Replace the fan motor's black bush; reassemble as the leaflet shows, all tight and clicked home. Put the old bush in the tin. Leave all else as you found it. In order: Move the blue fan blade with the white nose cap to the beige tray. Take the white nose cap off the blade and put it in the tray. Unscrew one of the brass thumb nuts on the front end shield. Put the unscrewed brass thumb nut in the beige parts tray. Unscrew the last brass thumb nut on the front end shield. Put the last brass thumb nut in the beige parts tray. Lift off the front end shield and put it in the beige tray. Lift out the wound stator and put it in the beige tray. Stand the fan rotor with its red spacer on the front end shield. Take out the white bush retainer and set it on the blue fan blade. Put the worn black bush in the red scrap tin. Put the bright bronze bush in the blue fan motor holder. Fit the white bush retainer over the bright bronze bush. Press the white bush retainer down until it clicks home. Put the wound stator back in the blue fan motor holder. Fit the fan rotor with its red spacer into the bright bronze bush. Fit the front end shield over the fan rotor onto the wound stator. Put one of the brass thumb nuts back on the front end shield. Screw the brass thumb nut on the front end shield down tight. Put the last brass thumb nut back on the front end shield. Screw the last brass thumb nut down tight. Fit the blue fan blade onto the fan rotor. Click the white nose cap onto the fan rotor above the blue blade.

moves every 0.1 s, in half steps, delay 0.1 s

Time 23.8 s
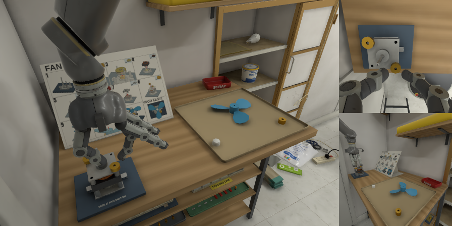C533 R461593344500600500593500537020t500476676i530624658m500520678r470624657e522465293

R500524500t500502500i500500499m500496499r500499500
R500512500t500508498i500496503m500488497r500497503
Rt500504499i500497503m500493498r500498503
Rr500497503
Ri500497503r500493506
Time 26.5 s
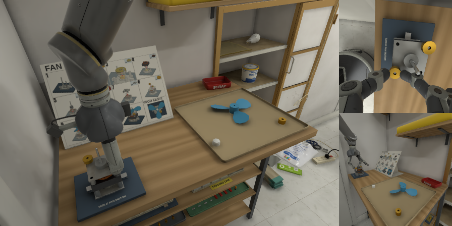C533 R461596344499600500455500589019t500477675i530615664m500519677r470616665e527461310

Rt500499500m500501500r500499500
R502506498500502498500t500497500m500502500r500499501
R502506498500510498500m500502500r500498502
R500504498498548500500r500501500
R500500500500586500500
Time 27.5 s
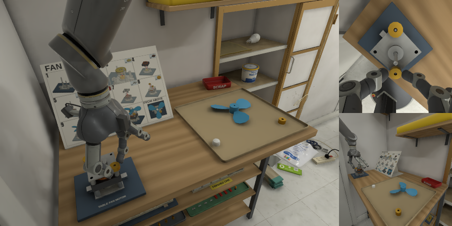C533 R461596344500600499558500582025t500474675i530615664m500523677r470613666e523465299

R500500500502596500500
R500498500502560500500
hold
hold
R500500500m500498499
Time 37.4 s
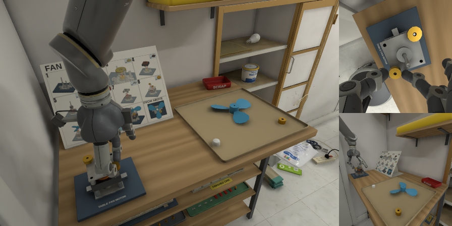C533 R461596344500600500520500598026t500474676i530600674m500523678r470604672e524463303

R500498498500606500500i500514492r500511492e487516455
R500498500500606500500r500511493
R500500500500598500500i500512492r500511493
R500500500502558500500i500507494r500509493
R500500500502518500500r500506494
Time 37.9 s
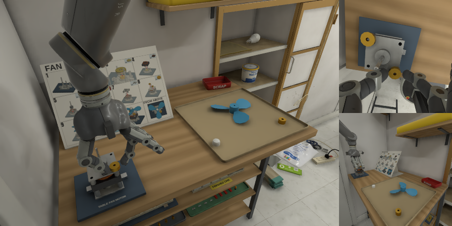C533 R461596344500600500592500540028t500473676i530615665m500525678r470617663e521467293

R500500500500502500500i500508493r500505496
Rr500509492
Rt500504500i500510492m500496500r500507494
Rm500495500
R500500500500498500500t500505500
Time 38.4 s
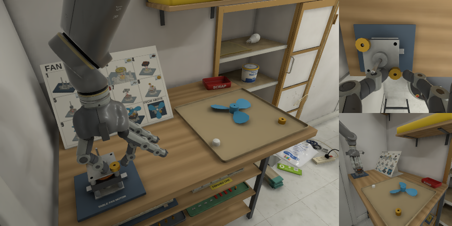C533 R461596344500600500593500537026t500474676i530622660m500523678r470623659e521468293

Rt500501500m500499500r500502498
R500500500500490500500t500505498i500499501m500492497r500500499
R502500500500452500500t500510496i500495504m500484493r500496503
R502500500500414500500t500513495i500493506m500478491r500493506
R500498500500396500500i500492506m500480492r500493506
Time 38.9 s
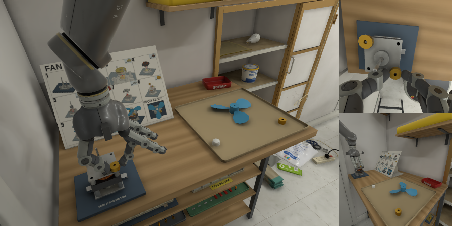C533 R461596344500600500580500560020t500477675i530622660m500520677r470618663e522466296

R500498500500394500500t500513495i500492506m500480492r500494504
R500498500500394500500i500492506r500495504
R500498500500394500500i500492505r500496503
R502498500498396500500i500492505r500494504
R502498500498404500500i500492505r500496502
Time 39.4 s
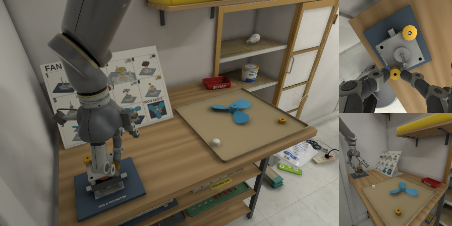C533 R461596344500600500490500600019t500477675i530610669m500520677r470610669e526462307

R502498500500440500500i500492505r500499501
Ri500492505r500499501
Ri500494503r500496502
Rr500499501
Rt500510497i500499500m500485495r500502499
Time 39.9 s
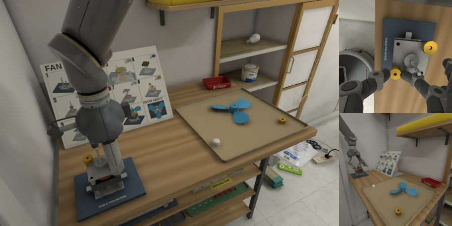C533 R461596344500600500455500590019t500477675i530599675m500520677r470604673e527461310

Rt500503499i500502499m500495498r500503498
R502500500500508500500t500499500m500501500
R502500500500548500500t500498500m500502500
R500500500500588500500t500498500
R500500500500604500500
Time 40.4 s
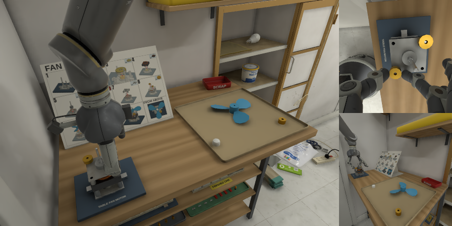C533 R461596344500600500480500598024t500475675i530600674m500522678r470606671e526462309

R498500500500606500500
R500500500500606500500e485516453
R500498500502606500500
R500500500502606500500
R500500500500598500500
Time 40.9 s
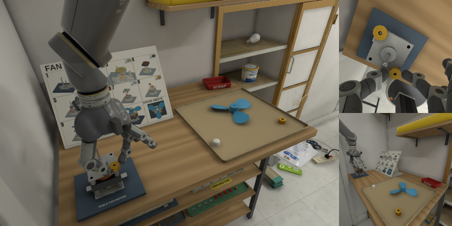C533 R461596344500600500580500560025t500474675i530600674m500522678r470607671e522466295

R500500500500560500500
Ri500503498m500501500r500502499
Ri500507496r500505497
R502500500500500500500
Rt500499500i500510494m500501500r500507495
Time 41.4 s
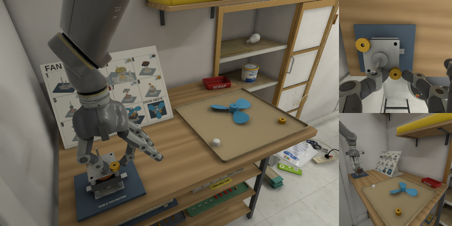C533 R461596344500600500593500536025t500474675i530605671m500523678r470611668e521468292

Ri500511492r500507494
Rt500503500i500517487m500497500r500513489
R500500500500498500500i500514489m500496500
Rt500504500
R502500500500498500500t500501500
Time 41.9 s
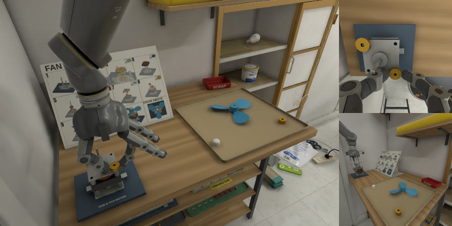C533 R461596344500600500593500537023t500476676i530624658m500522678r470621661e521468292

R502500500500490500500t500506498i500496503m500490496r500501499
R502500500500452500500t500511496i500493506m500482493r500497503
R502500500500414500500t500513495i500493506m500480492r500493506
R502500500500398500500t500514495i500492506m500480492r500492506
R502498500500394500500i500492506r500492506
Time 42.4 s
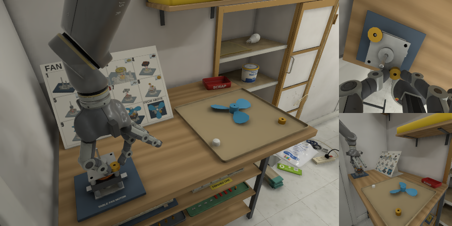C533 R461596344500600500559500581019t500476675i530617663m500519677r470616665e523465298

R502498500500394500500i500492506r500494505
R502500500500394500500i500492505r500494504
R502500500498394500500i500492505r500496502
R502500500498402500500i500492505r500498501
R502498500500440500500i500492505
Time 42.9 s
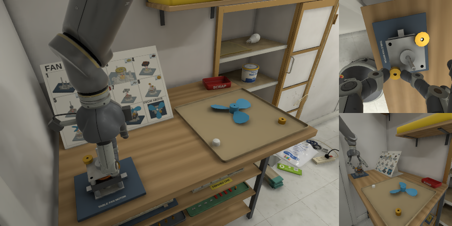C533 R461596344500600500463500593019t500477675i530605671m500519677r470603673e526461309

Ri500493504
R502500498
hold
Rt500510497m500485495r500504498
Rt500503499i500501500m500495499r500501499
R502500500500510500500t500499500m500501500r500501500
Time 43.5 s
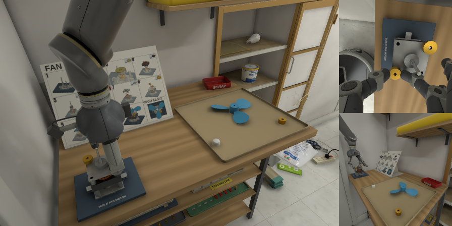C533 R461596344500600500455500589019t500477675i530599675m500520677r470604673e527461310

R502500500500548500500t500498500m500502500r500499501
R502500500500588500500t500498500
R500500500500604500500
R500500500500606500500t500499500i500503498m500501500r500502499
R500500500500606500500
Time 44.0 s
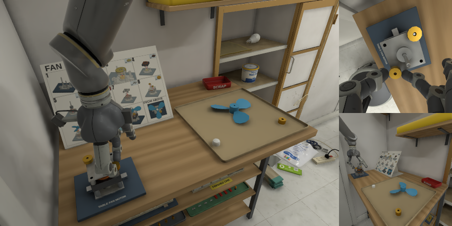C533 R461596344500600500520500598025t500474676i530600675m500522678r470604673e524463302

R500500500500606500500
R500500500500606500500
R500500500500598500500i500503498r500502498
R500498500502560500500
R500500500502520500500i500508495m500501500r500507495
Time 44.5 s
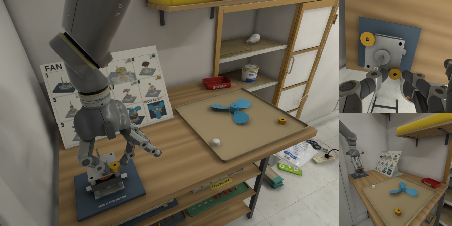C533 R461596344500600500592500540026t500474676i530604672m500523678r470605672e521467293

R500500500500502500500i500513491r500507495
Ri500515489m500502500r500516489
Rt500499500i500513490r500512492
Rt500504500i500510492m500496500r500517486
R500500500500498500500
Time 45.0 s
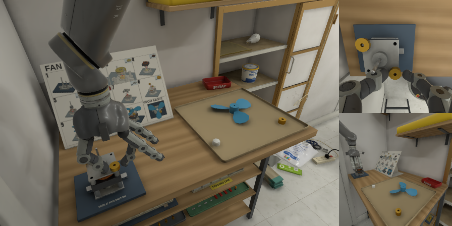C533 R461596344500600500593500536028t500473676i530620661m500525678r470615665e521467293

R500500502500496500500r500508493
R500500502500496500500t500501500m500499500
R500500500500490500500t500505498i500497502m500492497r500498502
R500500500500452500500t500510496i500493506m500483493r500493506
R502500500500414500500t500513495i500493506m500478491r500493506
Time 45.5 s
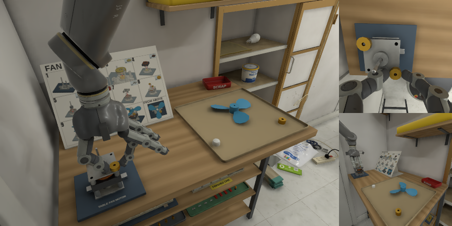C533 R461596344500600500589500545021t500476675i530623659m500521678r470624658e522467295

R502498500500398500500i500492506m500480492r500492506
R500498500500394500500t500513495i500492506m500480492r500492506
R500498500500394500500i500492506r500492506
R500498500500394500500i500492505r500492505
R502498500500394500500i500492505r500492505e509492532
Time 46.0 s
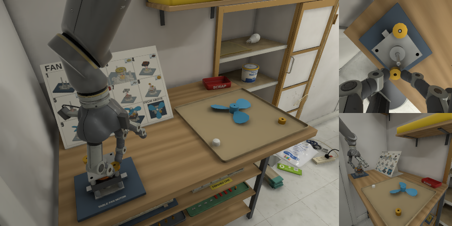C533 R461596344500600500511500599019t500477675i530611667m500520677r470612667e525462305

R502498500498402500500i500492505r500492505
R502498500498442500500i500492505r500492505
R500498500500482500500i500493504r500492505
hold
hold
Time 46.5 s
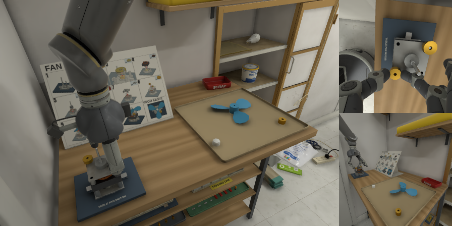C533 R461596344500600500454500589019t500477675i530600675m500520677r470600674e526462309

hold
hold
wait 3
Rt500507498i500499500m500490497
R500498500500510500500t500500499i500501500m500499500
R500498500500548500500t500498500i500501500m500501500
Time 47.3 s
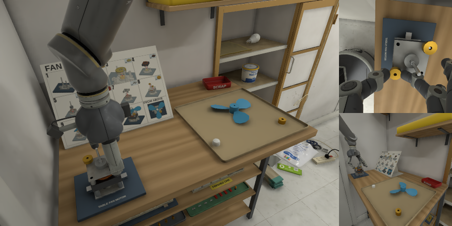C533 R461596344500600500458500591020t500477675i530598675m500520678r470598675e526462309

R500498500500586500500t500498500m500502500
R500498500500602500500t500499500i500499500
R502500500500606500500
R502502500500606500500
R500500500502606500500
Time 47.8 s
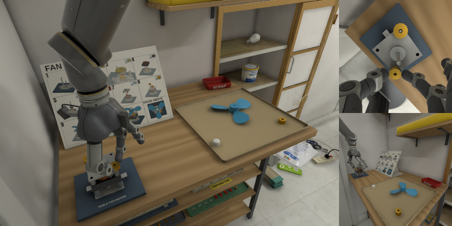C533 R461596344500600500540500592025t500475675i530598675m500523678r470598675e524463302

R500500500502606500500t500501500
R500500498500598500500i500503498m500501500r500503498
R500500500500560500500t500501500i500505498r500505497
Rt500499500
R500500500500502500500t500499500
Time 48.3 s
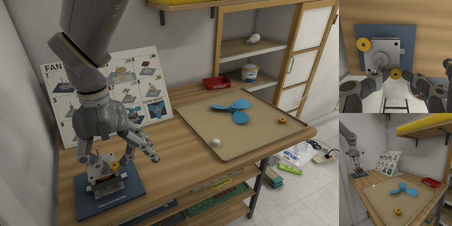C533 R461596344500600500593500537025t500475675i530603673m500523678r470602673e521468293

Ri500510494m500501500r500511493
Rt500499500i500510493r500514491
Rt500503501i500519485m500496500r500521485
hold
R502498500500498500500m500495500
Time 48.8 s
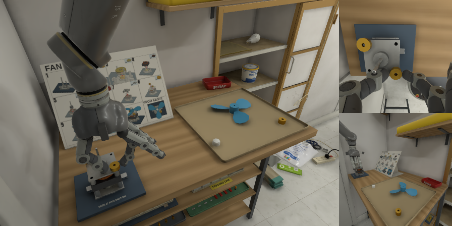C533 R460596344500600500593500537023t500476676i530616664m500522678r470622659e521468293

R500498498t500501500m500498500
R500500498500490500500t500505498i500504496m500491497r500499501
R500500500500452500500t500511496i500499500m500482493r500495504
R500500500500414500500t500513495i500496503m500478491r500491507
R500500500500398500500i500495504r500491507
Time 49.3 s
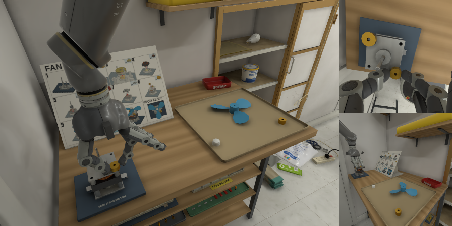C533 R461596344500600500574500567019t500478675i530614666m500520678r470619662e522466296

R500498500500394500500t500514495i500496503m500478491r500492506
R500498500500394500500i500497502r500492505
R500500500500394500500r500492505
R500500500498394500500i500499501r500492505
R500500500498404500500r500492505
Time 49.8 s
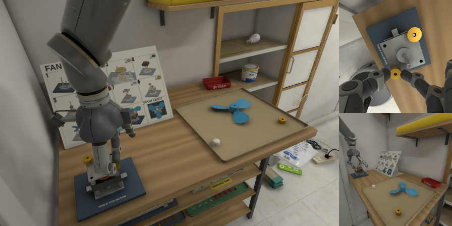C533 R461596343500600500480500598019t500478675i530607671m500520678r470607670e526462307

R500500500500440500500r500492505
Rr500493504
hold
hold
hold
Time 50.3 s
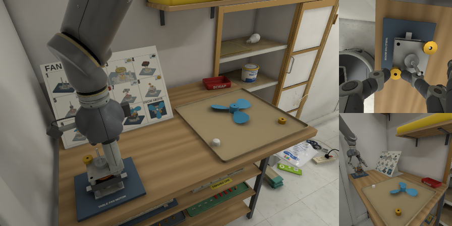C533 R461596344500600500455500590019t500478675i530608670m500520678r470598675e527461310

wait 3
Rt500507498m500489496
R498502500500510500500t500499500m500499500
R500502500500548500500t500498500m500501500
R500500500500586500500t500497500m500503500
R500502500500604500500m500503500
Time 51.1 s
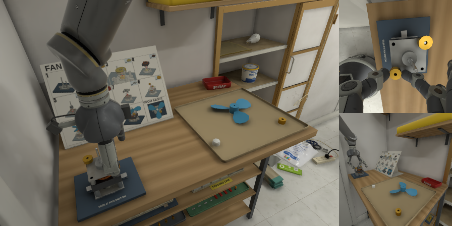C533 R461596344500600500480500598023t500476676i530608670m500522678r470598675e526462308

R500500500500606502500e487512455
R502500500500606500500
R500498500500606500500t500499500i500507495r500511494
R500500500502606500500i500509494r500516490
R500500500502598500500t500499500r500520487
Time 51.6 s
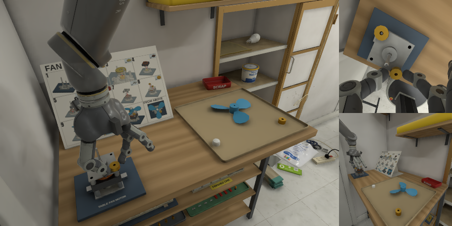C533 R461596344500600500580500560027t500474676i530613667m500524678r470606671e522466295

R500500498500560500500t500499500i500506495r500516488
Ri500505496r500511491
R500500502500502500500i500505496
Ri500505496r500505496
Ri500505496r500503497
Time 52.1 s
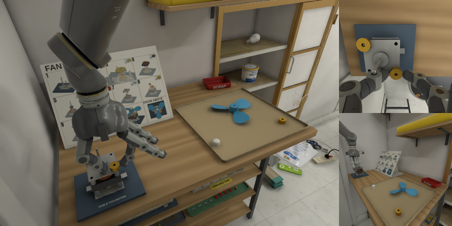C533 R460596343500600500593500536028t500473676i530619662m500524678r470619662e521468292

Rt500504500i500505495m500496500r500505495
R502500502500498500500t500505500m500495500
R502500502500496500500m500495500
Rt500501500m500498499
R500500500500490500500t500505498i500503498m500490496r500504497
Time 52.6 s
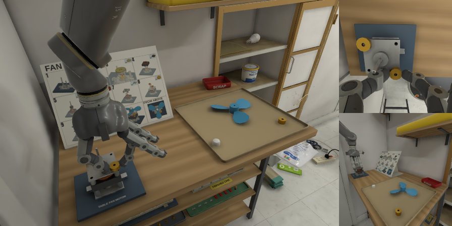C533 R461596344500600500593500538022t500476676i530620661m500522679r470619662e521468292

R500500500500452500500t500510496i500499501m500482493r500499500
R500498502500414500500t500513495i500495504m500478491r500495504
R500498502500396500500i500491507r500492506
R500498500500394500500t500513495i500491507m500478491r500492506
R500498500500396500500i500493505m500479492r500492506
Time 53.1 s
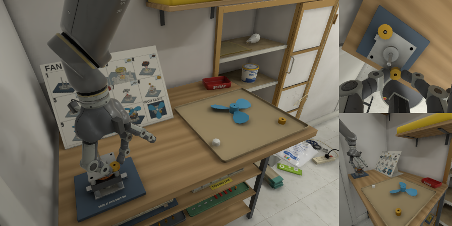C533 R461596344500600500541500591019t500477675i530613666m500520678r470613666e523464300

R500498500500394500500i500494504r500492505
R500498500500394500500i500497502r500493505
R500498500498404500500i500497502r500496502
R500498502498440500500i500496502r500497502
Ri500497502r500501499
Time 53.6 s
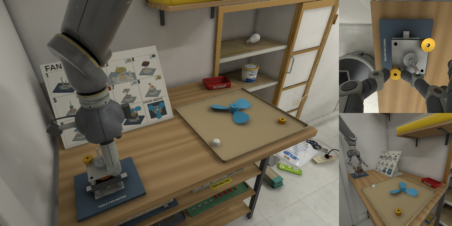C533 R461596344500600500456500590019t500477675i530607671m500520678r470603673e526462310

hold
Rt500514495i500497502
Rt500511496i500498501m500485494r500505497
Rt500504499i500499500m500495498r500501499
R500500500500510500500t500499500i500502499m500501500r500499501
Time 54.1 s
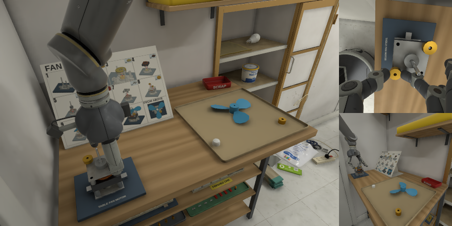C533 R460596344500600500455500590020t500477675i530603673m500520678r470604673e526462310

R500500500500548500500t500498500m500502500
R500500500500586500500t500497500m500503500
R500500500500604500500m500502500
R500500500500606500500i500503498m500502500r500505497
R502500498500606500500i500506496r500510494
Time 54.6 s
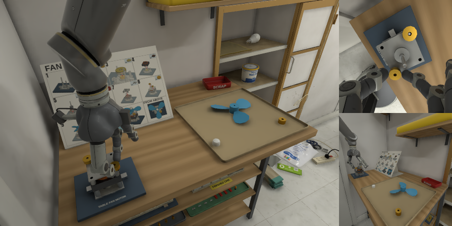C533 R460596344500600499530500595027t500473676i530606672m500523678r470602674e524464302

R502500498502606500500i500510492m500501500r500511493
R500500500502606500500i500508494m500501500r500514489
R500500500500598500500i500512490r500510493
R500500500500560500500i500513489r500508494
Rr500509493
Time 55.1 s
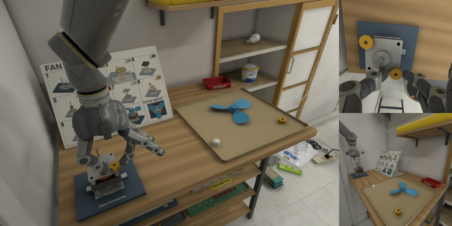C533 R460596344500600500593500537028t500473676i530616664m500525678r470618663e521467293

R500500500500502500500i500507494
Ri500503497
Ri500503497r500503497
Rt500504500i500505496m500496500
R502500500500498500500t500505500m500495500
R502500500500496500500
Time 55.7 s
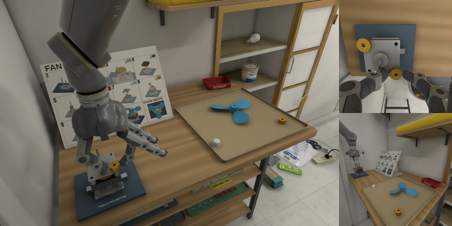C533 R460596344500600500593500537026t500474676i530620662m500523678r470622660e521467293

Rt500501500m500498500
R500500498500490500500t500505498i500501499m500491497r500501499
R500500498500452500500t500510496i500496503m500483493r500497502
R500500500500414500500t500513495i500492506m500478491r500494505
R500500500500398500500i500491507r500493506e510484528
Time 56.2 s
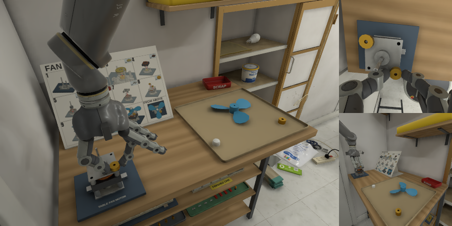C533 R461596343500600500580500560020t500477675i530619662m500521678r470618663e522466297

R500498500500394500500t500513495i500494504m500479492r500494504
R500498500500394500500i500498502r500495503
R500498500500394500500r500496503
R500498500500394500500i500501499r500493504
R500500500498402500500
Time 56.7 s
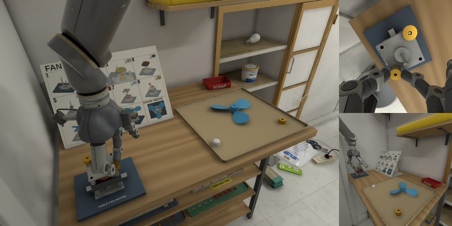C533 R461596343500600501490499600019t500478675i530608670m500520678r470610669e525462306

R500498500498440500500i500498501r500497502
Ri500496502r500496502
Ri500495503r500496502
Ri500495503r500498501
Rt500510497m500484494r500500499
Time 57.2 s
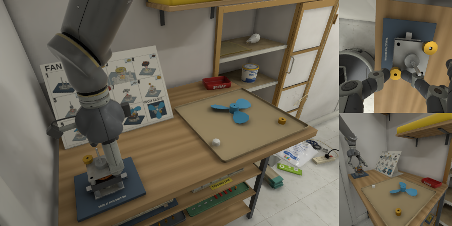C533 R461596344500600500455500589019t500478675i530604672m500520677r470601674e526461310

Rt500503499i500501499m500494498r500502499
R500500500500510500500t500499500i500503498m500501500
R500500500500548500500t500498500m500502500
R500500500500586500500t500498500m500502500
R500500500500604500500
